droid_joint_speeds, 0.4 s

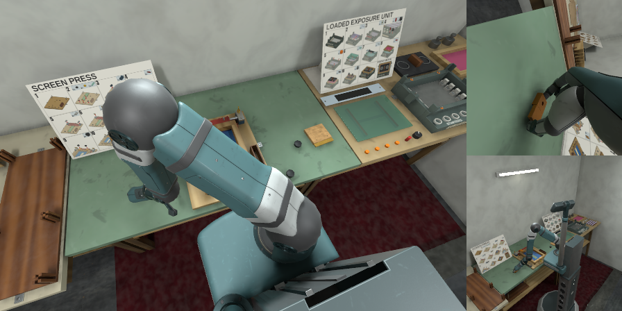R joints -48 44 130 -42 -46, 392 350 -4, 53 -6 -85, 11 99 0, 31, tips 15 14 124, 15 77 125, 6 43 68. Torso joints 695. Base. Camera 2 150 766, 47 -18 -87, -35 -94 0

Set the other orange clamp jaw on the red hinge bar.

[0.07, -0.09, -0.16, 0.56, 0.83, 0.82, 0.000, 0.000, 0.000, 0.000, 0.000, 0.000, 0.000, 0.000, -0.003, 0.000, 0.000, 0.000, 0.000]
